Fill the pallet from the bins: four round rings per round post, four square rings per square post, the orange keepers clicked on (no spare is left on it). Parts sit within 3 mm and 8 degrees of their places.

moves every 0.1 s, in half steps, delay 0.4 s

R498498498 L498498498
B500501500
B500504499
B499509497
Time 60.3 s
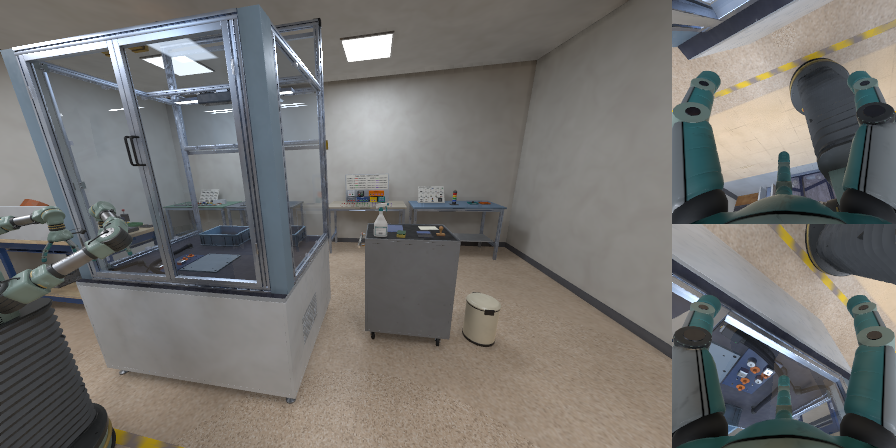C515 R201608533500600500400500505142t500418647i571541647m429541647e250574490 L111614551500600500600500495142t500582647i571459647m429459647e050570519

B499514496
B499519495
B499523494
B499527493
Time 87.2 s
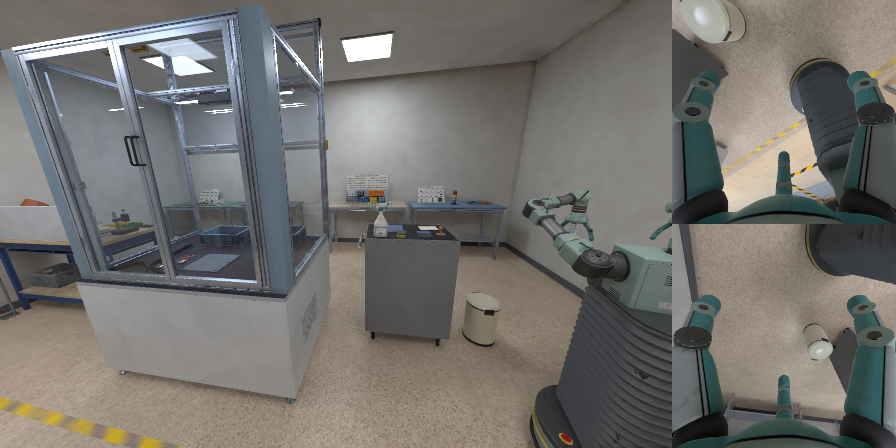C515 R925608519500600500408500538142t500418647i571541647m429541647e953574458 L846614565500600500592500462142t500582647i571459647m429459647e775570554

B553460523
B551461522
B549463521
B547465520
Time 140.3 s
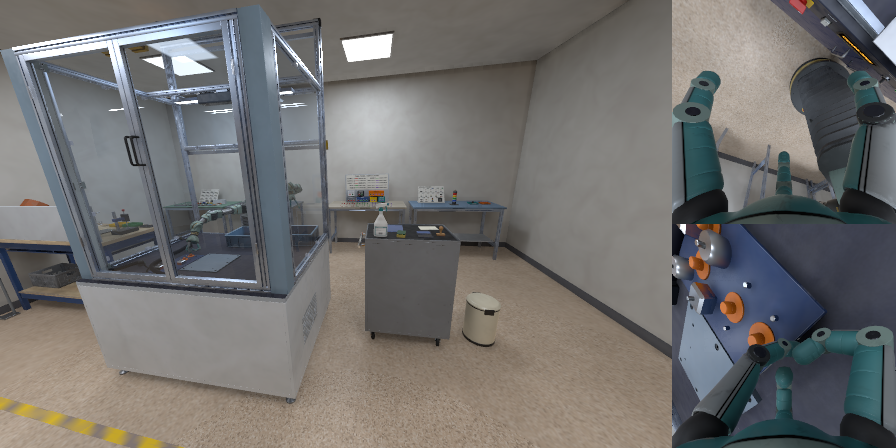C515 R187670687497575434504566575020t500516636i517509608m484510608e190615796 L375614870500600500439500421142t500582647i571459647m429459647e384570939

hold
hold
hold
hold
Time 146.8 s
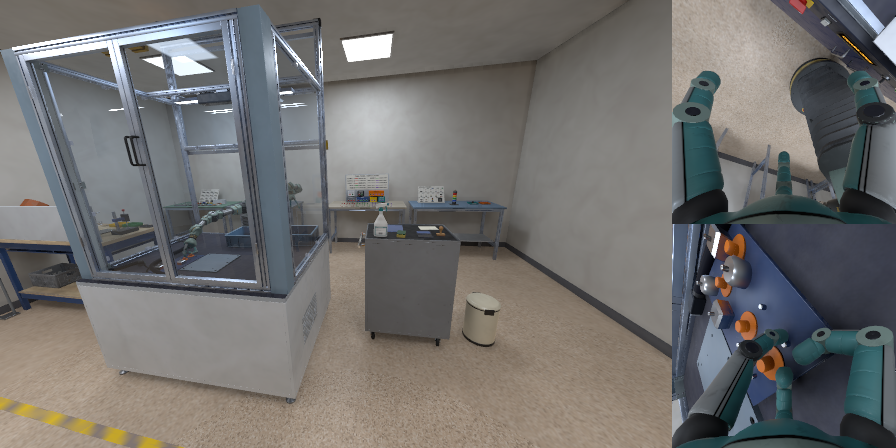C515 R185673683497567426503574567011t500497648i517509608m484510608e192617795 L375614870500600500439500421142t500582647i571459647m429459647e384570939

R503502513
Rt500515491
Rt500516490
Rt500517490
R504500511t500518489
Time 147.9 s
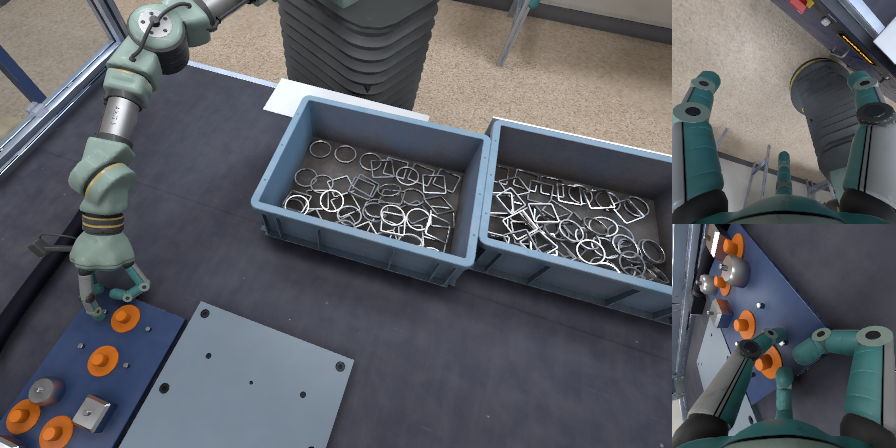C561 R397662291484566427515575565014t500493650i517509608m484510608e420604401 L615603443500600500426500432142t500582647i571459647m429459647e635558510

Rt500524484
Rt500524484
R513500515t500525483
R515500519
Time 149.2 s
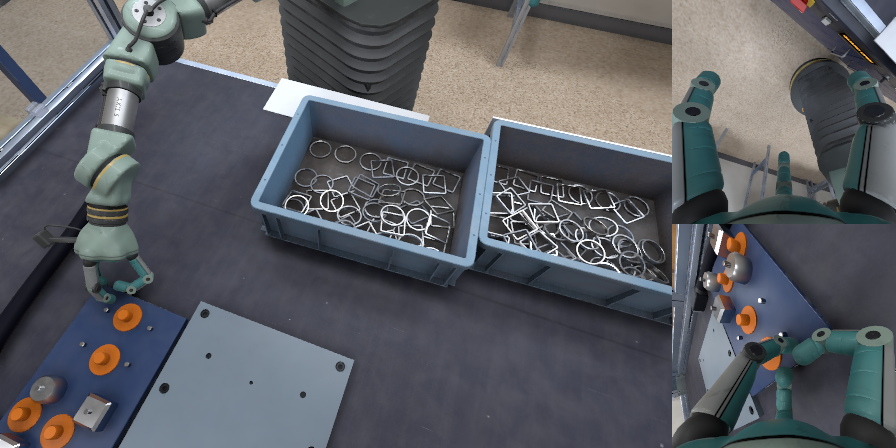C561 R399660293484566426514575564017t500511638i517509608m484510608e418603404 L616603443500600500426500432142t500582647i571459647m429459647e635558509

R502428496t500498503
R500416492t500488509
R500422490t500487510
R500448492t500487508
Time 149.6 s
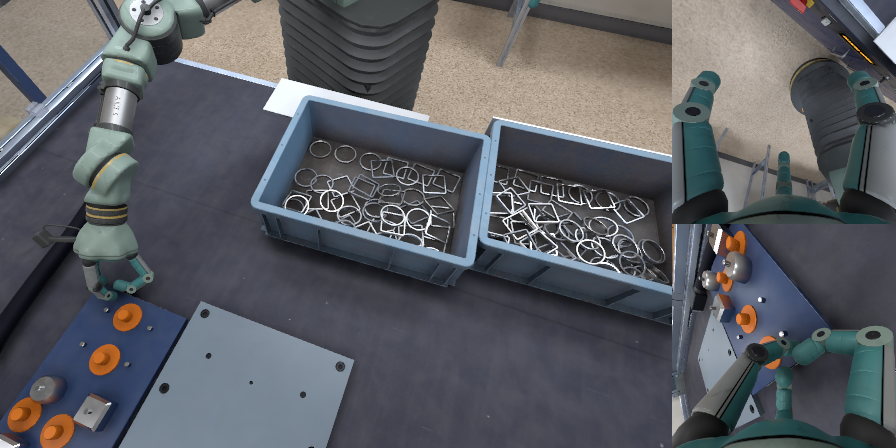C561 R399657293485567428514574566022t500520633i517509608m484510608e416602405 L615603443500600500426500432142t500582647i571459647m429459647e635558509

Rt500490506
hold
hold
hold
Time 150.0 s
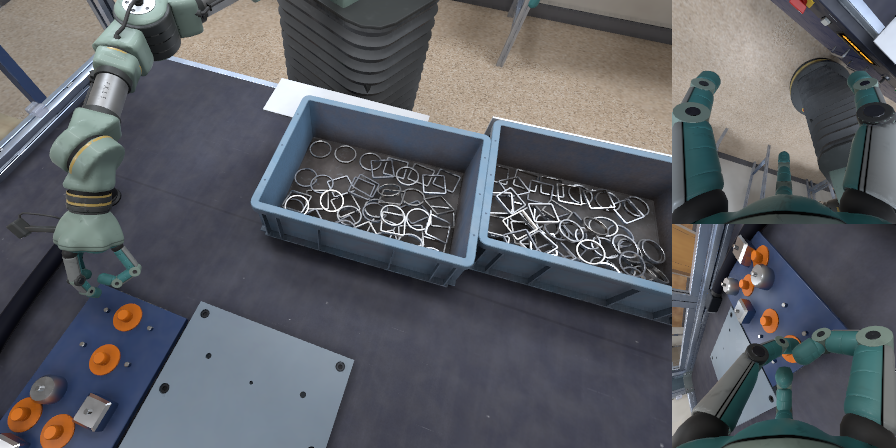C561 R399645292485567428514574566015t500508642i517509608m484510608e417600404 L616602443500600500426500432142t500582647i571459647m429459647e635558510

hold
hold
R500496502
hold
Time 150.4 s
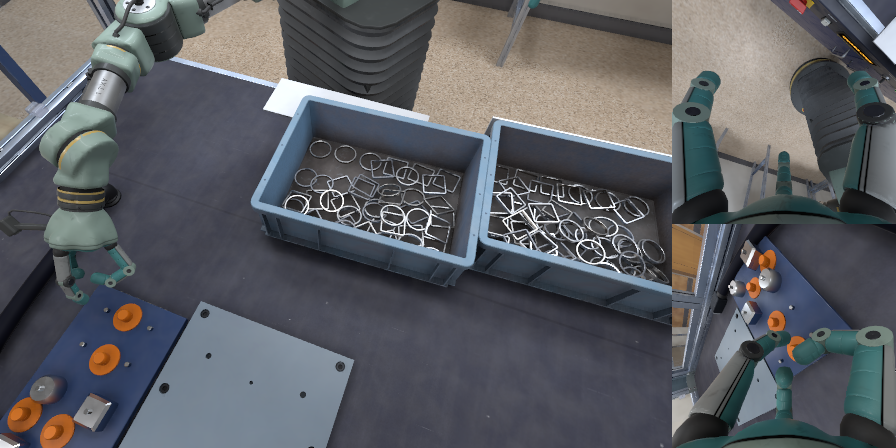C561 R399644291485567428514574566010t500500647i517509608m484510608e417600404 L615602443500600500426500432142t500582647i571459647m429459647e635558509

hold
R502494502
hold
hold
hold
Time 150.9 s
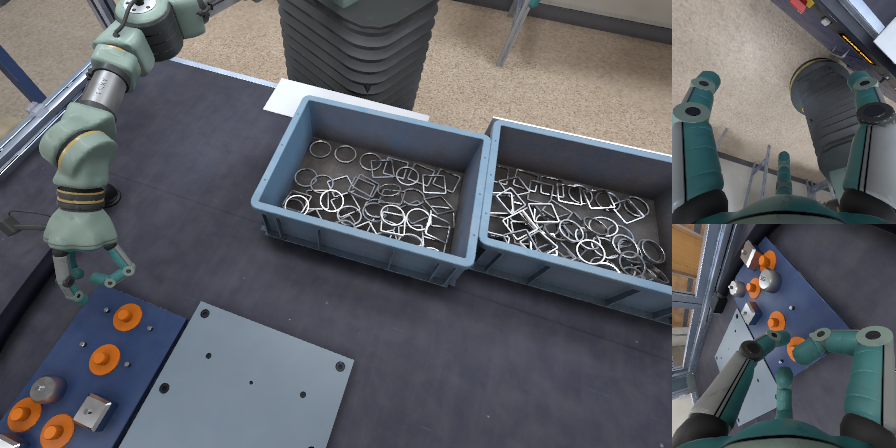C561 R399644291485567428514574566010t500500647i517509608m484510608e417600404 L615602443500600500426500432142t500582647i571459647m429459647e635558509

Rt500496502i501501504m499500504
Rt500476507i508505521m491505521
Rt500452508i529517537m471517537
Rt500434501i543525534m457525534
Rt500443494i545526517m455526517
Rt500463491i529517503
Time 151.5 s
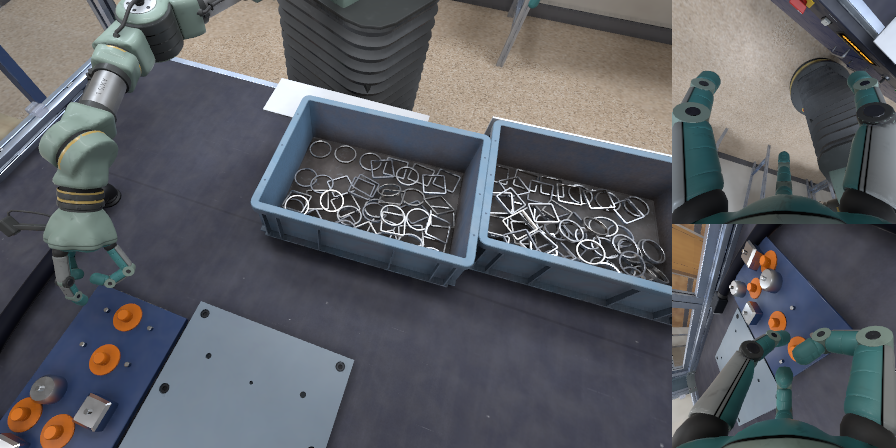C561 R399643291485567427514574566016t500494649i518510615m482510615e418600404 L615602443500600500426500432142t500582647i571459647m429459647e635558509

Ri514508498m486508498
Ri505503499
hold
Rt500508500i496498500m504498500
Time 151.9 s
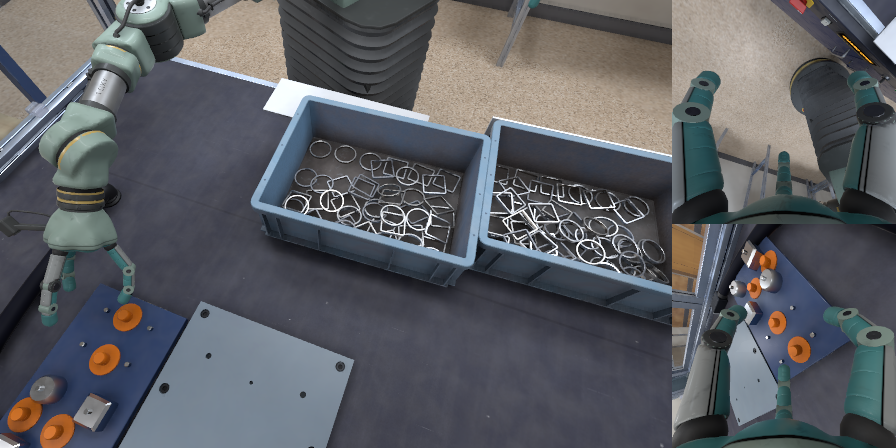C561 R399643291485567427514574566128t500428651i562536648m438536648e418600404 L615602443500600500426500432142t500582647i571459647m429459647e635558509

Rt500508500
Rt500506500m504498500
Rt500502500i497498500m503498500
Rt500502500i496498500m503498500
Rm503498500
Rt500502500i497498500m503498500
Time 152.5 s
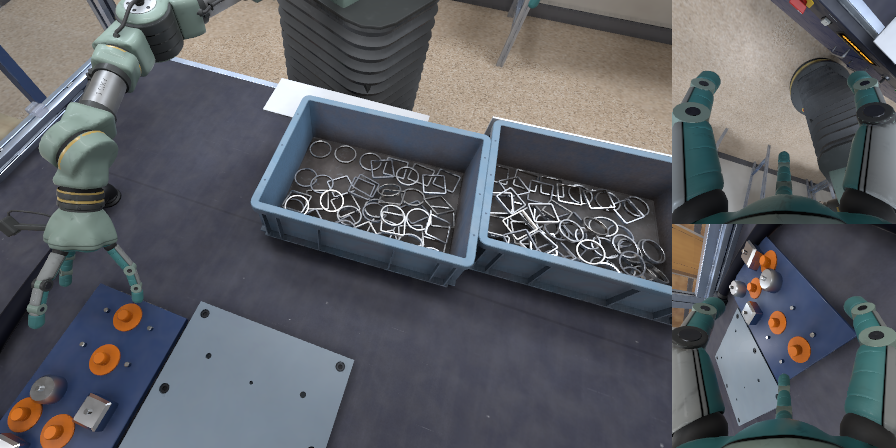C561 R399643291485567427514574566133t500426647i565537647m435538647e418600404 L615602443500600500426500432142t500582647i571459647m429459647e635558509

Rt500503500i497498500m503498500
Ri497498500m503498500
Rt500503500i497498500m503498500
Rt500503500i497498500m503498500
Rt500503500i497498500m503498500
Rt500503500i497498500m503498500
Rt500503500i497498500m503498500
Rt500503500i496498500m503498500
Rt500503500m503498500
Rt500503500i496498500m503498500
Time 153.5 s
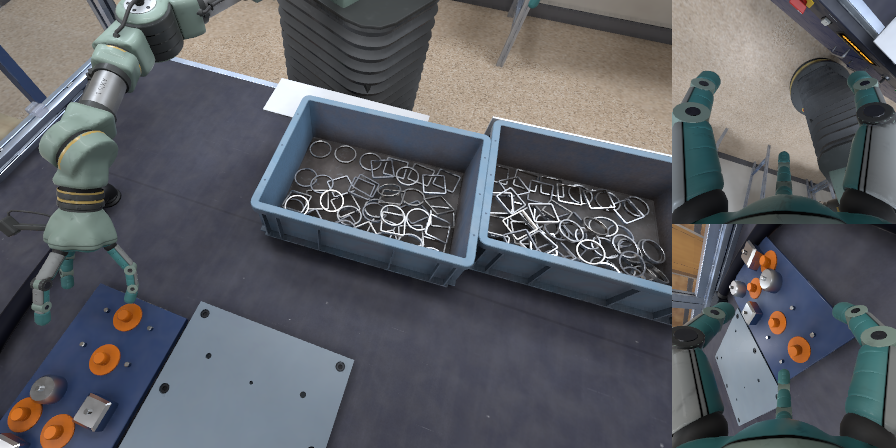C561 R399643291485567427514574566112t500435647i556532647m445532647e418600404 L615602443500600500426500432142t500582647i571459647m429459647e635558509

Rt500503500i496498500m504498500
Rt500503500
Rt500503500i496498500m504498500
Rt500503500i496498500m504498500
Rt500503500i496498500m504498500
Rt500503500i496498500m504498500
Rt500503500i496498500m504498500
Rt500504500i496498500m504498500
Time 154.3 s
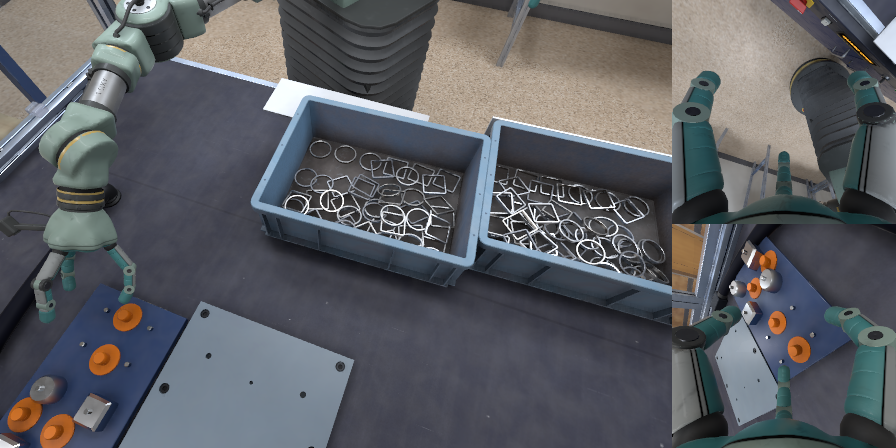C561 R399643291485567427514574566099t500441647i549528647m451528647e418600404 L615602443500600500426500432142t500582647i571459647m429459647e635558509

Ri496498500m504498500
Rt500503500i496497500m504497500
Rt500504500i496497500m504497500
Rt500504500i496497500m504497500
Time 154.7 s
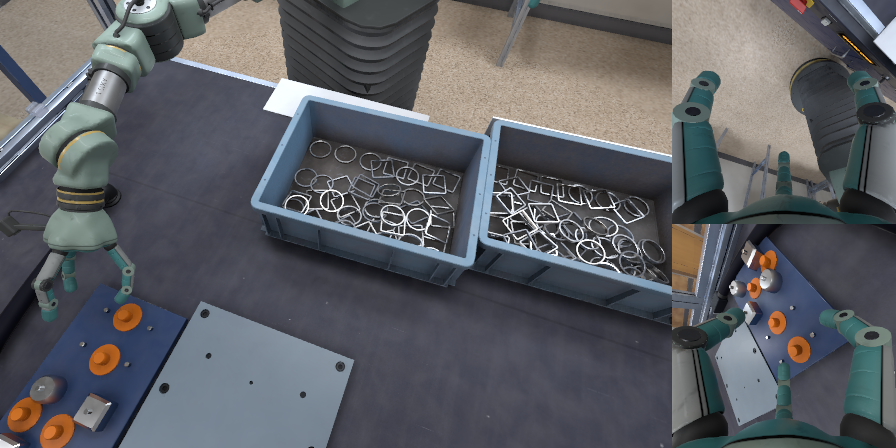C561 R399643291485567427514574566090t500445647i544526647m455526647e418600404 L615602443500600500426500432142t500582647i571459647m429459647e635558509

Rt500505500i496498500m504498500
Rt500505500i495498500m504498500
Rt500505500i495498500m505498500
Rt500505500i495497500m505497500
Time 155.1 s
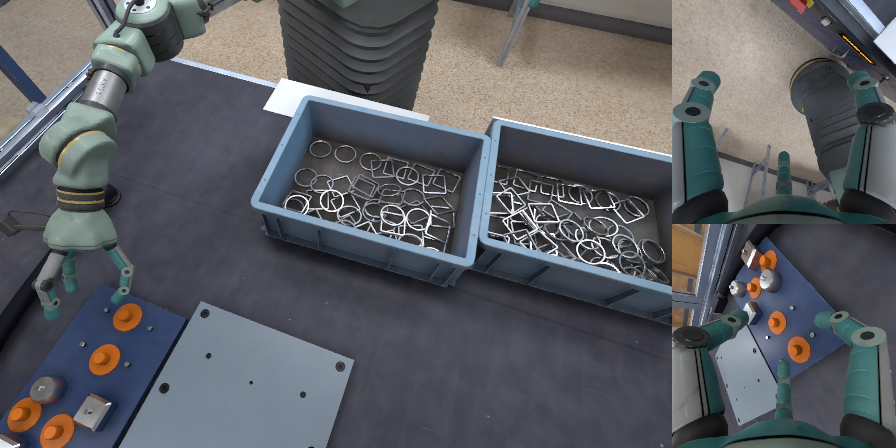C561 R399643291485567427514574566079t500449647i540523647m460523647e418600404 L615602443500600500426500432142t500582647i571459647m429459647e635558509

Rt500505500i495497500m505497500
Rt500505500i495497500m505497500
Rt500505500i495497500m505497500
Rt500505500i495497500m505497500
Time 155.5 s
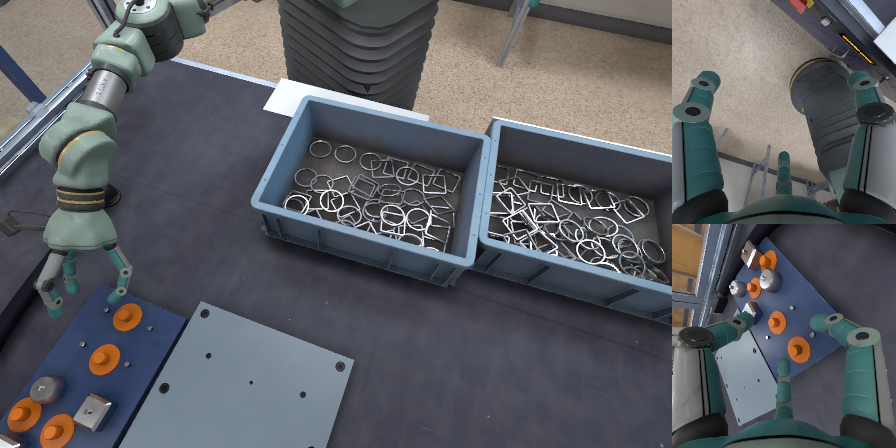C561 R399643291485567427514574566068t500455647i535520647m465521647e418600404 L615602443500600500426500432142t500582647i571459647m429459647e635558509

Rt500505500i495497500m505497500
Rt500505500i495497500m505497500
Rt500505500i495497500m505497500
Rt500505500i495497500m505497500
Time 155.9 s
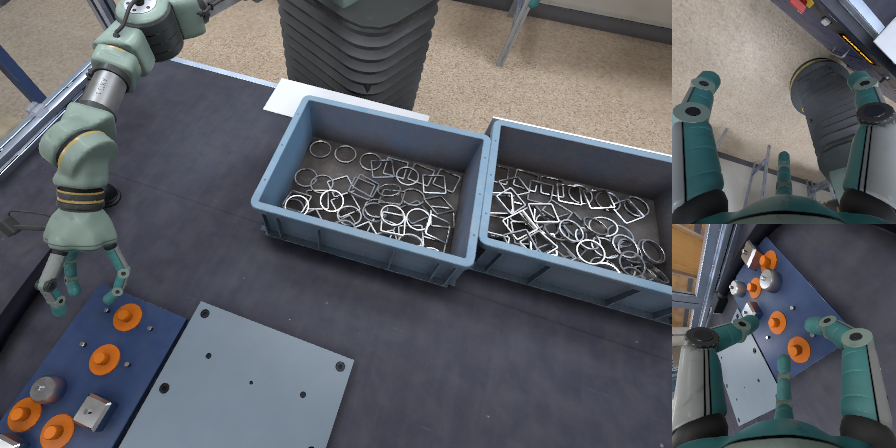C561 R399643291485567427514574566055t500461647i529517647m470517647e418600404 L615602443500600500426500432142t500582647i571459647m429459647e635558509

Rt500505500i495497500m505497500
Rt500505500i495497500m505497500
Rt500505500i495497500m505497500
Rt500505500i495497500m505497500
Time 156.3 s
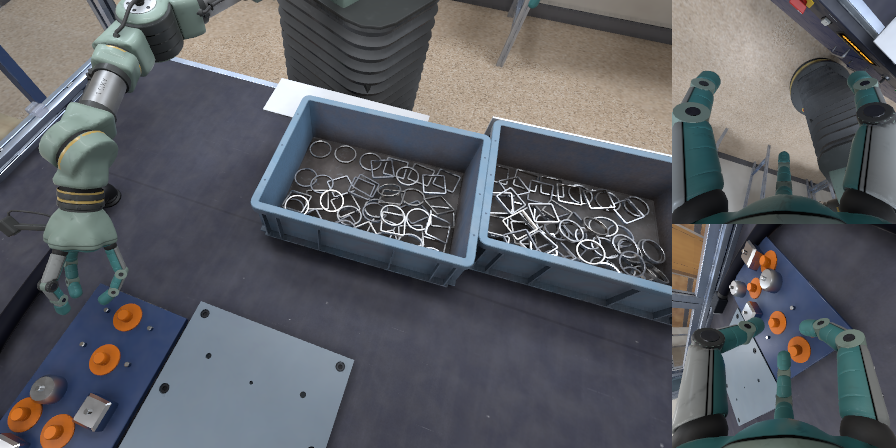C561 R399643291485567427514574566042t500468647i523514647m476514647e418600404 L615602443500600500426500432142t500582647i571459647m429459647e635558509

Rt500505500i495497500m505497500
Rt500505500i495497500m505497500
Rt500505500i495497500m505497500
Rt500505500i495497500m505497500
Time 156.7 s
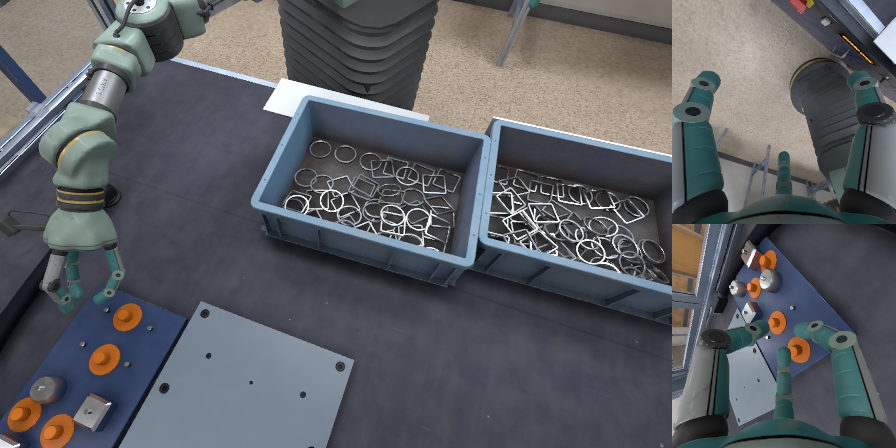C561 R399643291485567427514574566029t500474647i518510647m482511647e418600404 L615602443500600500426500432142t500582647i571459647m429459647e635558509

Rt500505500i495497500m505497500
Rt500505500i495497499m506497499
Rt500505500i494496499m506497499
Rt500505500i495497500m505497500
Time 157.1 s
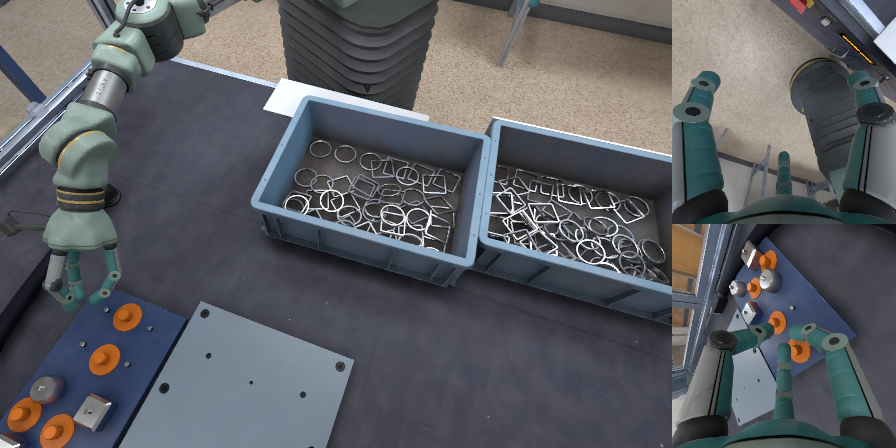C561 R399643291485567427514574566017t500480647i512507647m487507647e418600404 L615602443500600500426500432142t500582647i571459647m429459647e635558509

Rt500505500i496497500m504497500
Rt500505500
Rt500506500i497499499
R500498504t500506500
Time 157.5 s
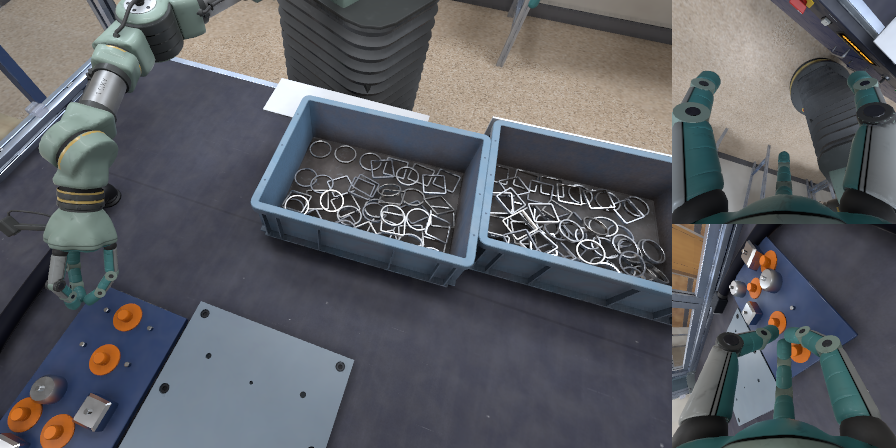C561 R399643291485567427514574566003t500487647i507503648m493504647e418600404 L615602443500600500426500432142t500582647i571459647m429459647e635558509

R500502502t500503499i496499498m504499498
R500506500t500505497i493496496m508496496
R500506500
R498506500i493496496
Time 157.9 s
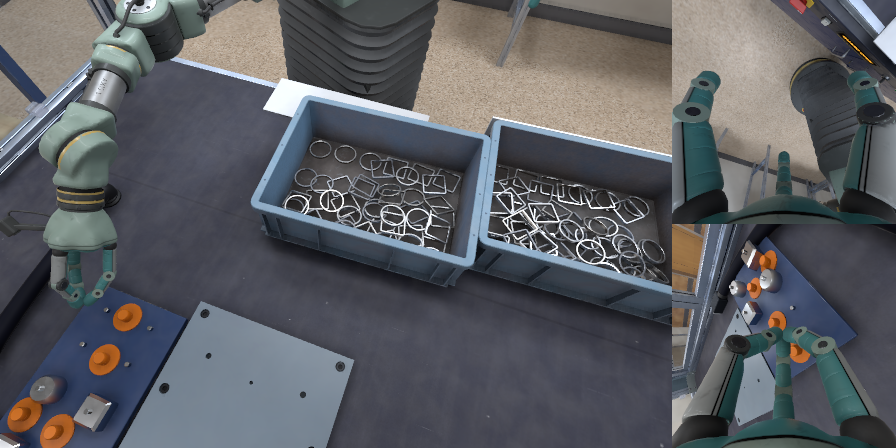C561 R399644291485567427514574566000t500492648i506504648m493504648e418600404 L615602443500600500426500432142t500582647i571459647m429459647e635558509

R498506500
R500506500
R500506500
R500506502m507496496
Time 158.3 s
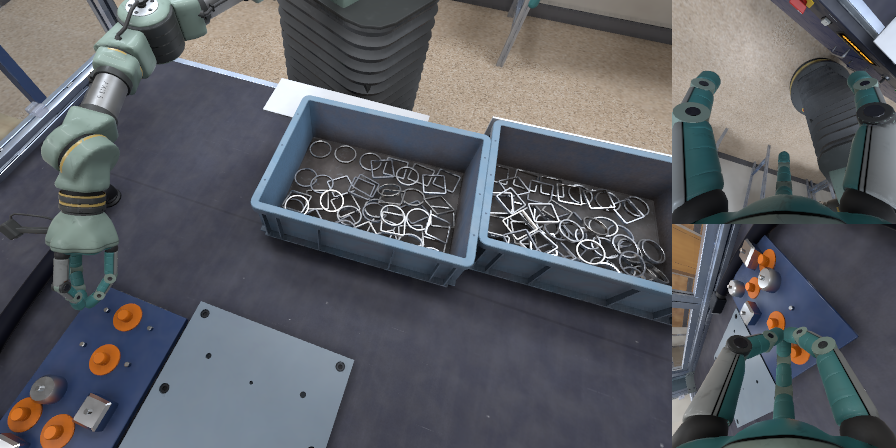C561 R399645290485567427514574566000t500492647i506503648m494503648e418601403 L615602443500600500426500432142t500582647i571459647m429459647e635558509

R500506500
R500506500m506496496
R500506500i494496496
R500506502
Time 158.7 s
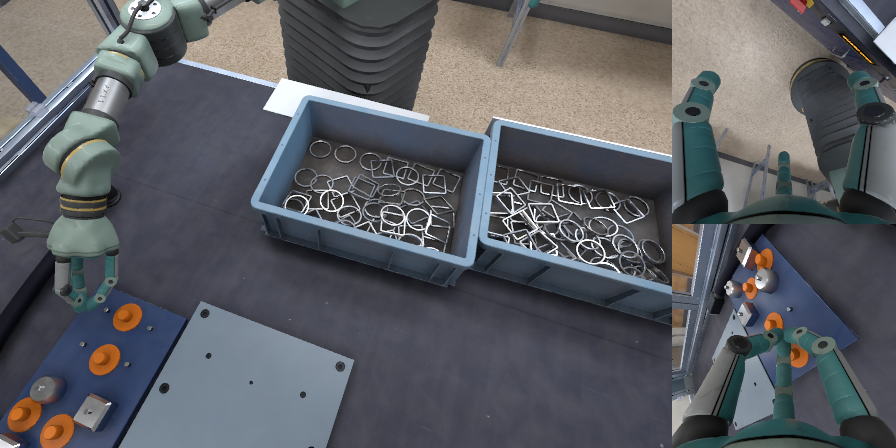C561 R398647289485567428514574566000t500492647i506503648m494503648e420601402 L615602443500600500426500432142t500582647i571459647m429459647e635558509

R500506500
R500506500
R500506500
R500506500
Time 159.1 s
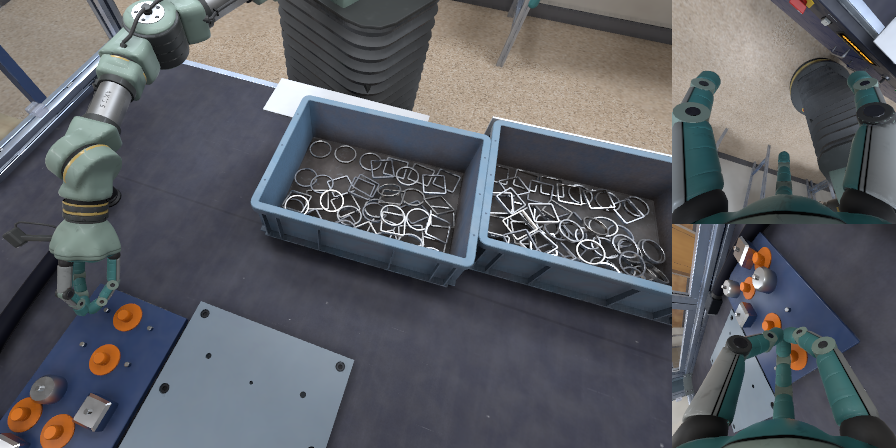C561 R398649289485567427514574566000t500492647i506503648m494503648e421602401 L615602443500600500426500432142t500582647i571459647m429459647e635558509

R500506500
R498506502
R500506502
R500506502t500504498i495497497m505497497
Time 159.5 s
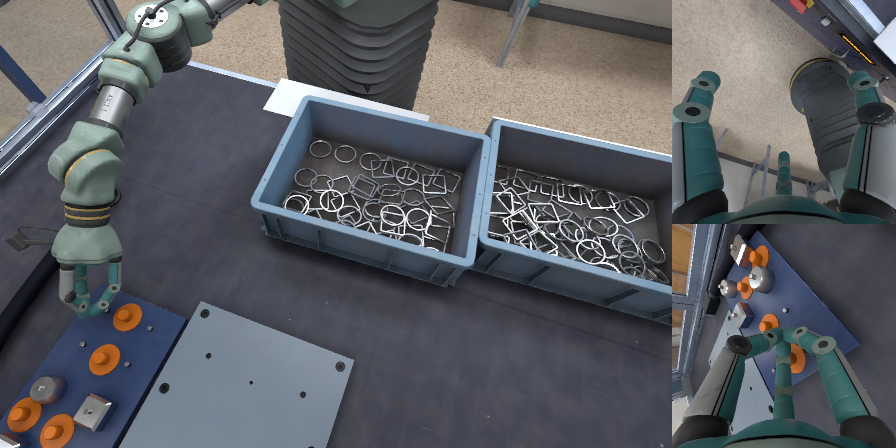C561 R398651288485567427514574566000t500492647i506503647m494503648e422603400 L615602443500600500426500432142t500582647i571459647m429459647e635558509

R500506500
R500506500
R500506500
R500506500
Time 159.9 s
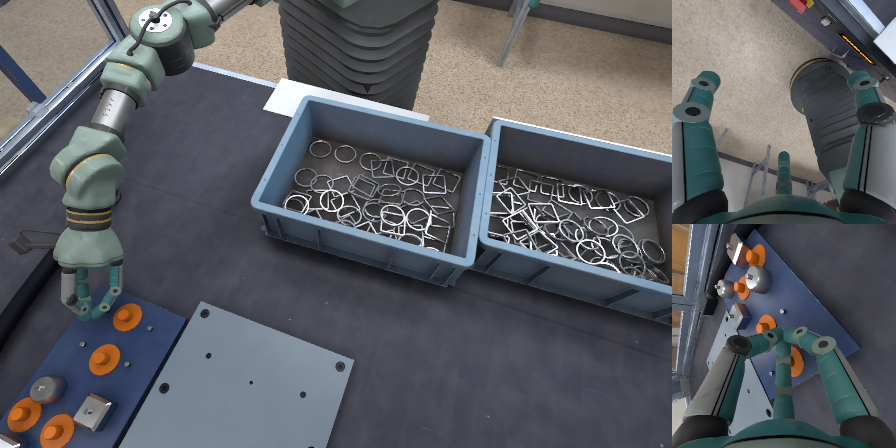C561 R398653287485567427514574566000t500492647i506503648m494503648e424604398 L615602443500600500426500432142t500582647i571459647m429459647e635558509

R500506500
R502504502
hold
hold
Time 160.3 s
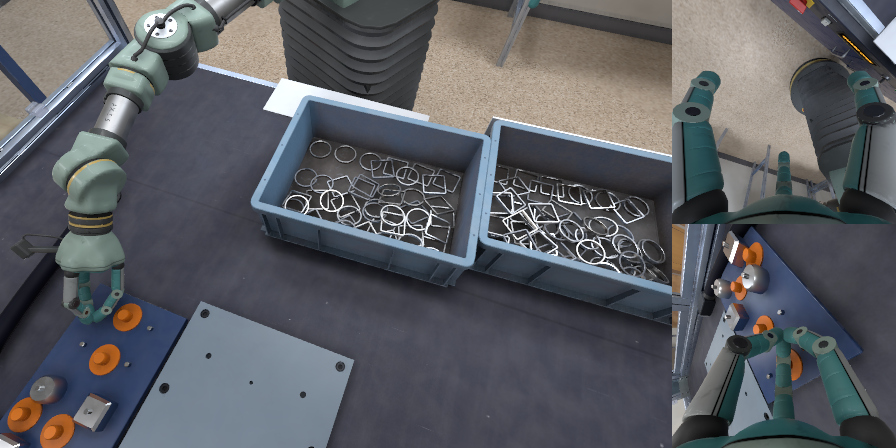C561 R397655287485567428514574566000t500492647i506503647m494503648e426605397 L615602443500600500426500432142t500582647i571459647m429459647e635558509

hold
hold
hold
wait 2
R502504510
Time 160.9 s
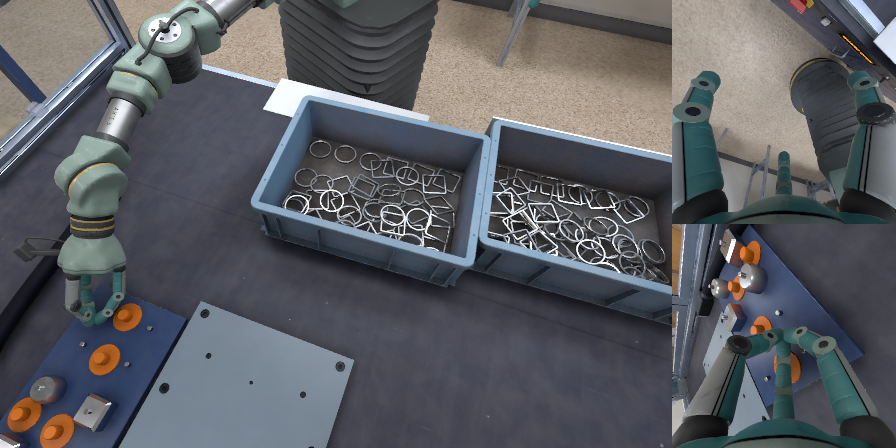C561 R397656286485567427514574566000t500492647i506503647m494503648e427606396 L615602443500600500426500432142t500582647i571459647m429459647e635558509

R505512516
R503516516
R504514512
R504508508
R504504510
R503502514i496497497
R505502516m505498497
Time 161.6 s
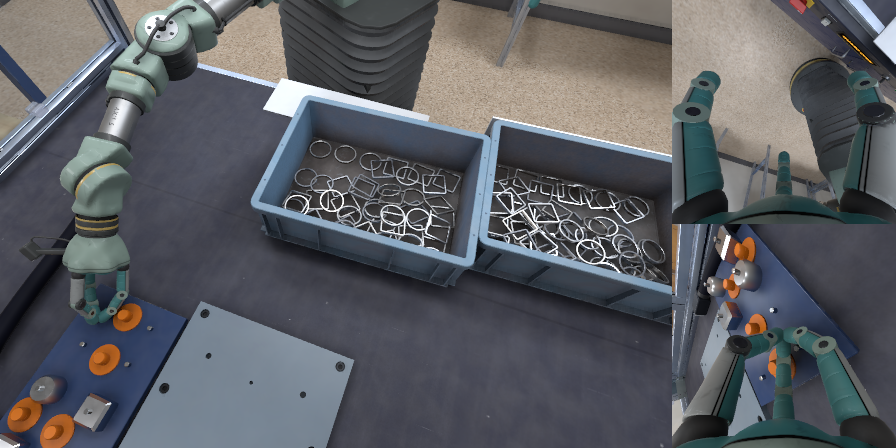C561 R398659288485567427514574566000t500492647i506503647m494503648e424606398 L615602443500600500426500432142t500582647i571459647m429459647e635558509

R505502518i496498497
R507500518m505499497
Rt500505497m505500497
hold
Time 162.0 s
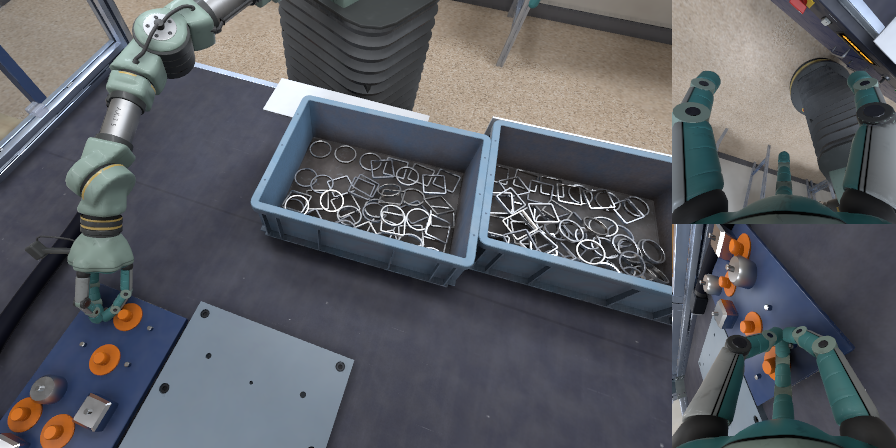C561 R398660289485567427514574565000t500491647i506502647m493501647e422605400 L616602443500600500426500432142t500582647i571459647m429459647e635558509

R504498512i492499497m506500497
hold
hold
R502498508
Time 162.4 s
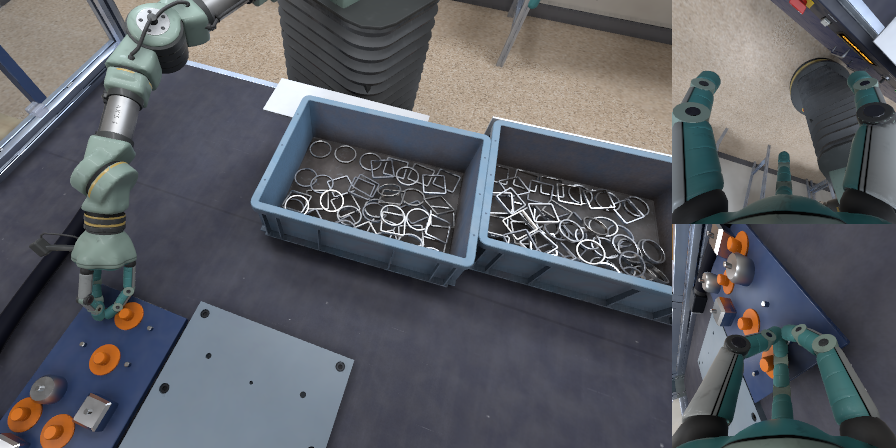C561 R399660290485567427514575565002t500490647i509499647m492499647e420604401 L615603443500600500426500432142t500582647i571459647m429459647e635558510

R502498510m507501497
R504498512
R505498516
R507498520
R507498520500500502500
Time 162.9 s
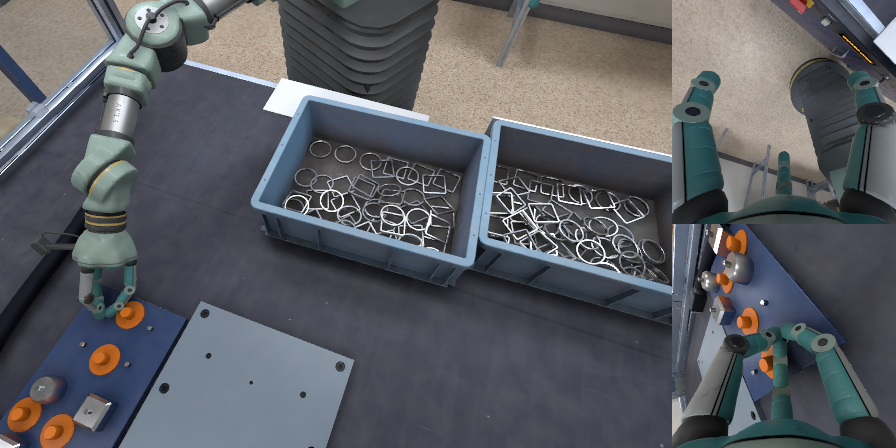C561 R399660291485567427514574565003t500489647i510499648m492499647e420604402 L615602443500600500426500432142t500582647i571459647m429459647e635558510

R507498518t500511494i478495488m518494489
R507500514t500507497i486497493m509496495
R506498512t500506498i491498495m507497496
R506498512t500507497i489497494m509496496
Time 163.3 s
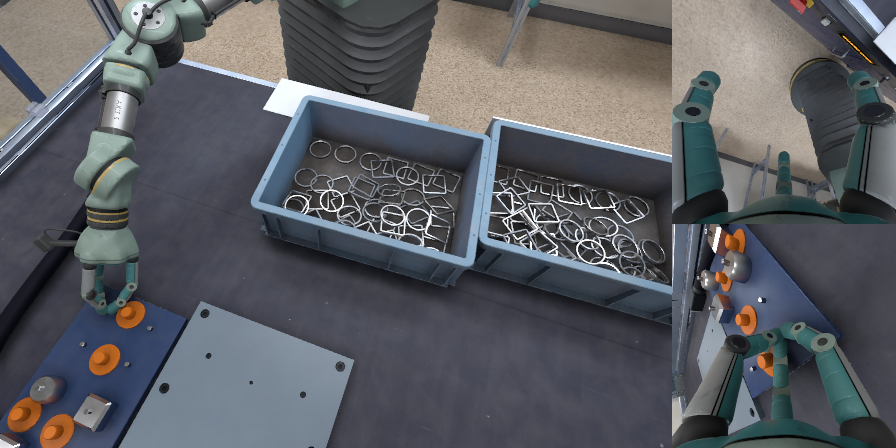C561 R399660293484567427514575565000t500492646i508498647m494500646e417602404 L615602443500600500426500432142t500582647i571459647m429459647e635558510

R505498514t500509496i487497493m511496495
R505498516t500510495i485495492m512495493
R505500514t500511494i484495491m513494492
R504500512t500512494i483494490m514493491
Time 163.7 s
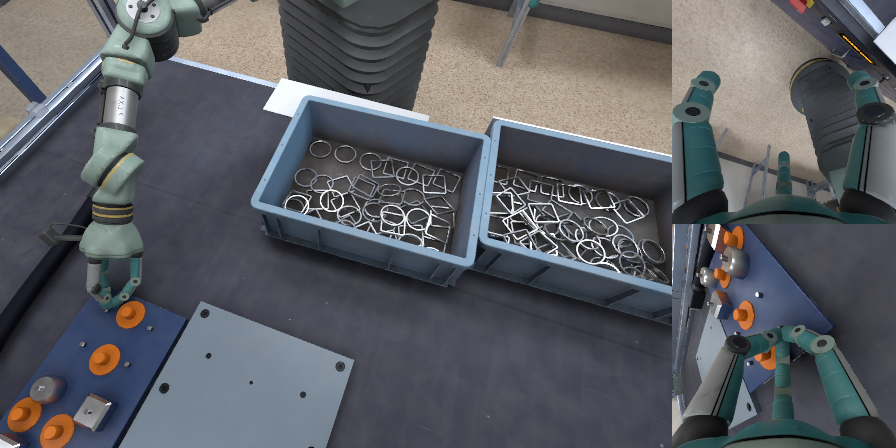C561 R400660295484566427514575565000t500491647i507500647m495501646e415601406 L615602443500600500426500432142t500582647i571459647m429459647e635558509

Rt500513493i481493489m516492490
Rt500507496i488497494m509497495
Rt500504498i493500497m505499498
Rt500504498m505500498
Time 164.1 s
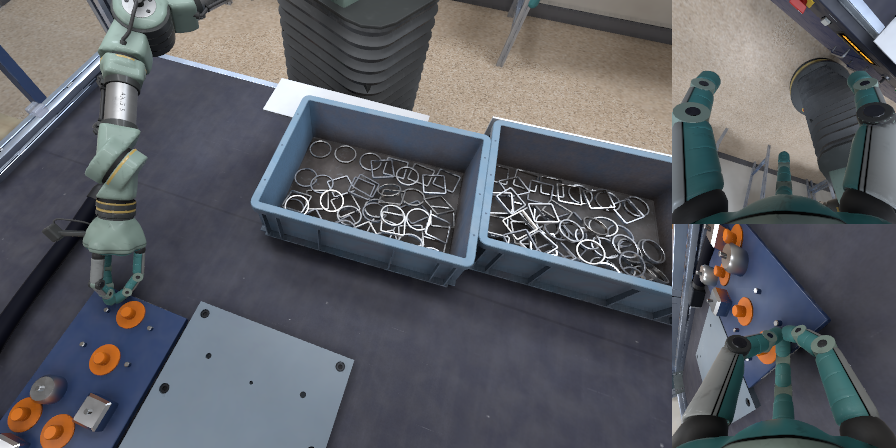C561 R401660297484566427514575565000t500491647i507500647m495501646e414600408 L615602443500600500426500432142t500582647i571459647m429459647e635558509

Rt500504498m505500498
Rm505500498
Ri493500497
Rt500504498m504500498
Ri493501497
Rm504501498
Rt500503498
R502492504
R502476504502496500500t500503498
R498458500500494500500
R494442496500490498500
R490438492500490500500
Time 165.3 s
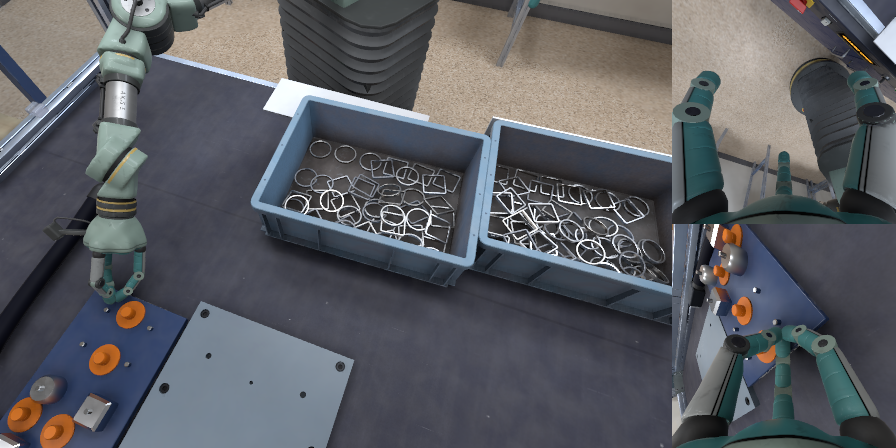C561 R401660297484567427514575565000t500490647i508501647m495502646e413600408 L615602443500600500426500432142t500582647i571459647m429459647e635558509

R489440486500490500500
R491452486498492500500
R494472492
hold
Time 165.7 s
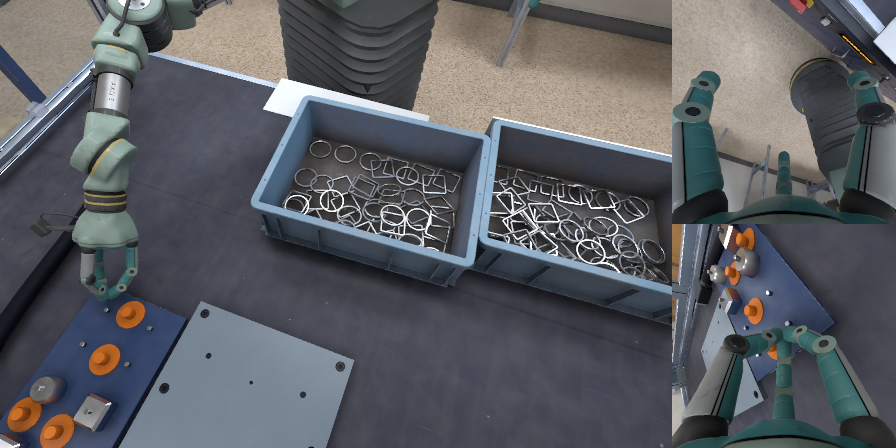C561 R400652296488567427511574566000t500491646i507502648m495503646e413598409 L615602443500600500426500432142t500582647i571459647m429459647e635558509

hold
hold
Rt500499500i497502499m500501500
Rt500512498i501505502m500501501
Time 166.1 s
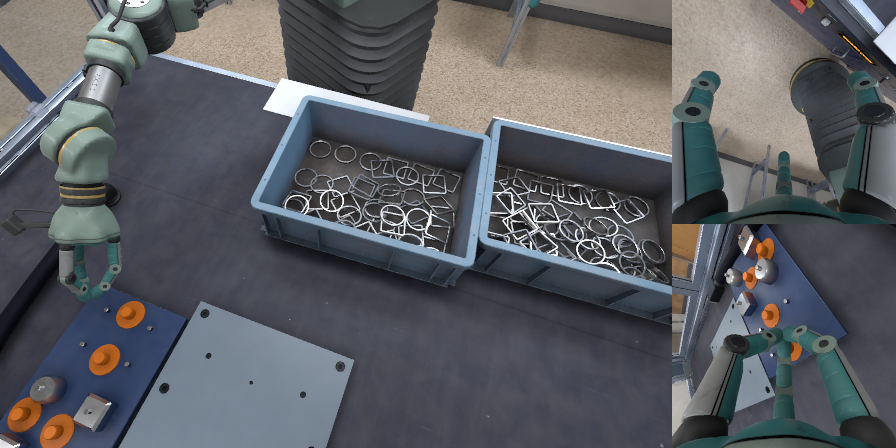C561 R399646294491567426508575566000t500491646i507502648m495503646e414599407 L615602443500600500426500432142t500582647i571459647m429459647e635558509

Rt500527493i501505504m494504506
Rt500535487i509510508m486508509
Rt500531485i510509506m491503506
Rt500518489i501503502
Rt500508495i498500500m500499501
Rt500503499i496498499m503497499
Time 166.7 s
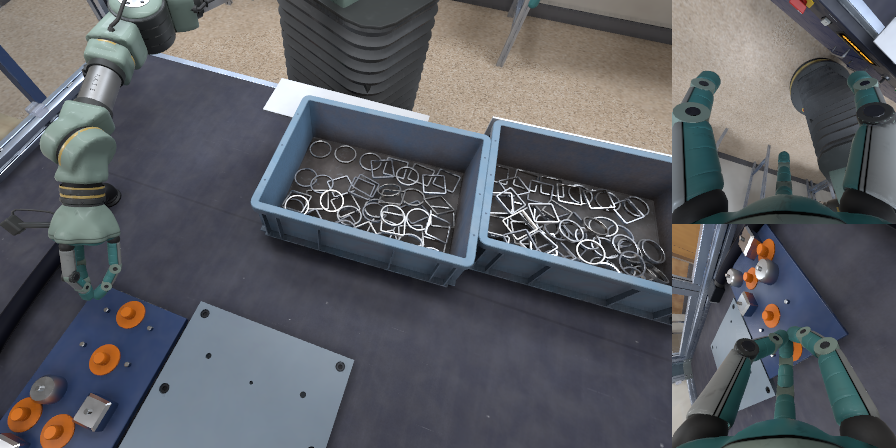C561 R399646294491567426508575566013t500511643i512511653m487510653e414599407 L615602443500600500426500432142t500582647i571459647m429459647e635558509

Rt500497503i494495493m506495493
Rt500485509i497494479m506496477
Rt500478511i502496462m499501461
Rt500477510i509501461m495503461
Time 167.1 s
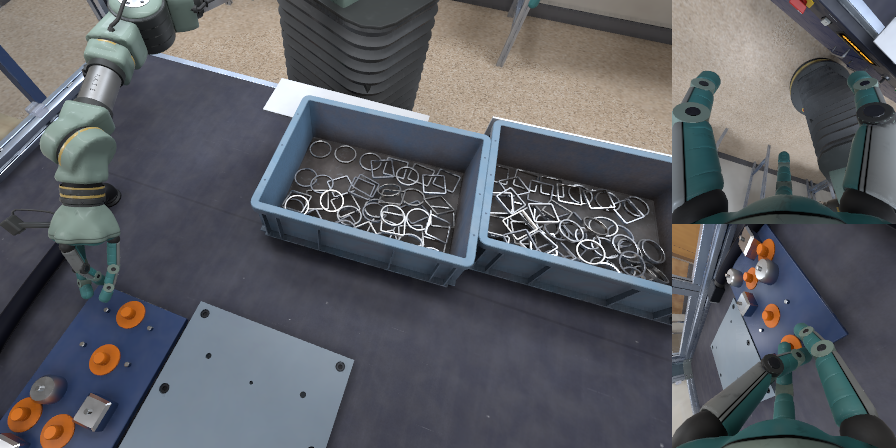C561 R399646294491567426508575566030t500530632i514514655m483511656e414599407 L615602443500600500426500432142t500582647i571459647m429459647e635558509

Ri507504473m494505476
Rt500487506i499502485m501502486
Rt500494503i502502497m497502497
Ri501501498m498501498
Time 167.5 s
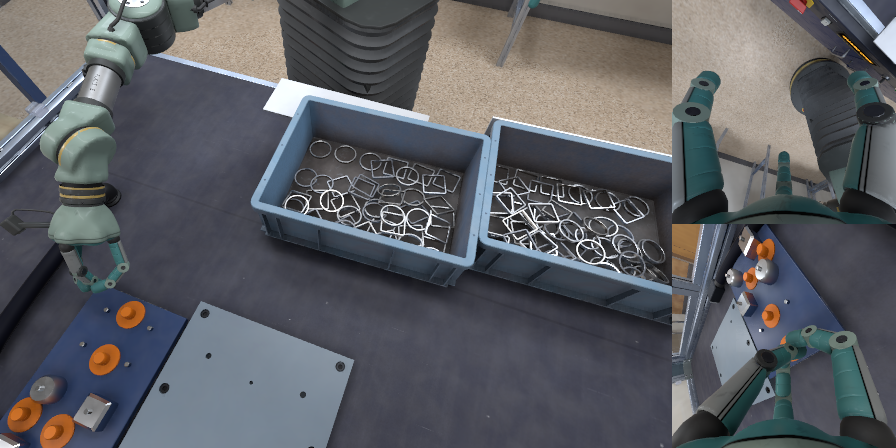C561 R399646294491567426508575566017t500517638i515506624m485506622e414599407 L615602443500600500426500432142t500582647i571459647m429459647e635558509

R500502500m498501499
R500514492
R501530484
R499538480
